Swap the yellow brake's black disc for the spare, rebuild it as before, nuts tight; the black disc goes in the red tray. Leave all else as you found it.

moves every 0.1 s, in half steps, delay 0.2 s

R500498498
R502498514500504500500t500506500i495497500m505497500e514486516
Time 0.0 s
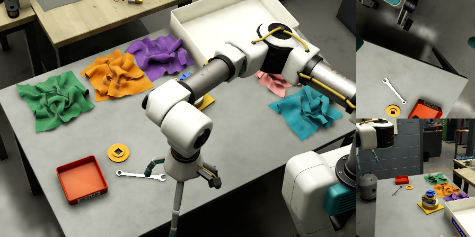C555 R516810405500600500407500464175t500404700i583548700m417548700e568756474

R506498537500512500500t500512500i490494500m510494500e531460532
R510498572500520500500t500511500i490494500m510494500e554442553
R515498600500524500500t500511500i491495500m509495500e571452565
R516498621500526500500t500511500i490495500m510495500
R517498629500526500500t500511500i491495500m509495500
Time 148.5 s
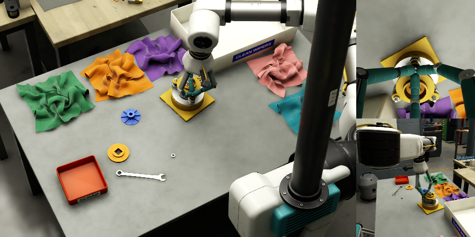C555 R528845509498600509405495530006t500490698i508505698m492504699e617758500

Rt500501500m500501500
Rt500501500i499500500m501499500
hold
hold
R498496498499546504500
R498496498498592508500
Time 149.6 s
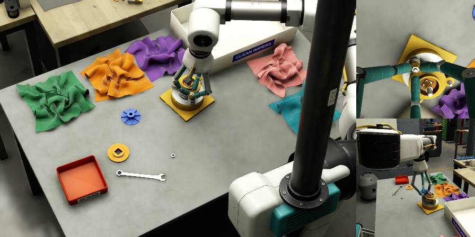C555 R528844509498600509446491584015t500486700i512507699m488507699e618759500

R498498498497644514500
R500498498497644514500
R500498498497644514500e502508500
R498498498497644514500
R498498498499644514500
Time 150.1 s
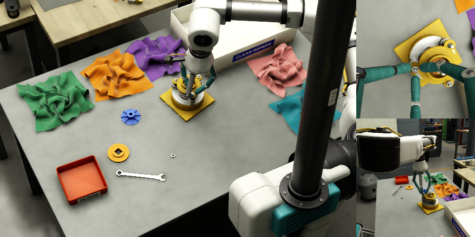C555 R528844509498600509545493589015t500486700i512507699m488507699e618761500

R498498498497644512500
R498498498497646514500
R498498498497646514500
R501498496497644514500
R500496498499644512500e502510498
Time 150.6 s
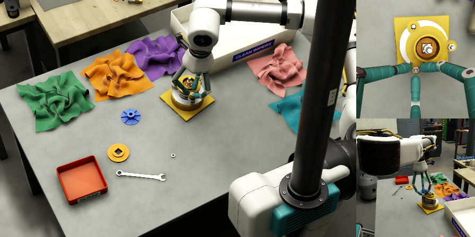C555 R528844509498600509600502507015t500486700i512507699m488507699e618762500

R500498498499644512500
R498498498497644512500
R499498496497644514500
R498498498497644514500
R498498498499644514500e502512498
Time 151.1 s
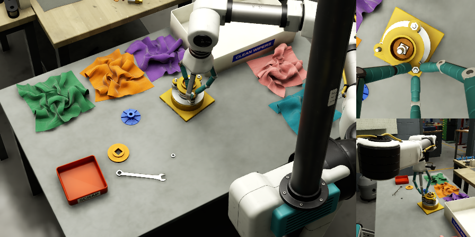C555 R528844509498600509557509418015t500486700i512507699m488507699e618765500

R500498498497644514500
R500498498497644514500
R500498498497644514500
R498498498497644512500
R498498498497644512500
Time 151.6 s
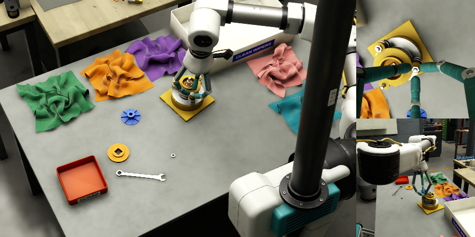C555 R528844509498600509459507409015t500486700i512507699m488507699e619768499

R498498498497638512500e500514498
R500496498498600510500
hold
hold
R498498498500506500500
